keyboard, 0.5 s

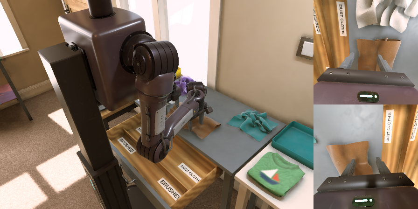R 115 757 833, 0 100 0, -79 0 -62, 62. L 5 755 976, 0 100 0, 79 0 61, 70. Base. Camera 1613, -6 59 80, 100 10 0

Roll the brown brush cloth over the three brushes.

R> d2 f7 x4 L> a4 f8 s3 x4
